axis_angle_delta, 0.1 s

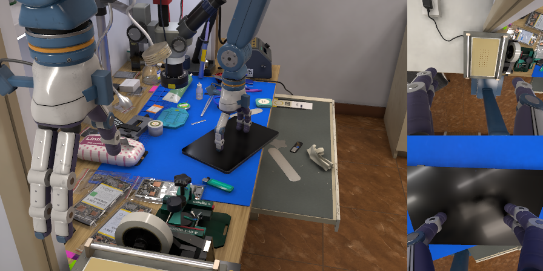R 484 -433 788, 0 0 -100, -37 -93 0, 101, tips 0 -59 145, 12 58 146, -12 58 146. L 544 227 1115, 0 0 -100, 0 -100 0, 126, tips 0 75 145, 12 -74 147, -12 -74 147. Camera 329 581 1413, 19 -83 -52, -97 -22 0

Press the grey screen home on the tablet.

right position: -0.1 -0.1 -1.6; rotation: 0.49 0.19 0.85 0.7; gripper: 9.8; thumb: 0.0 0.1 0.0; index: 0.0 -0.2 0.0; middle: 0.0 0.0 0.0
left position: -0.3 0.2 -0.1; rotation: -0.56 -0.83 0.01 0.2
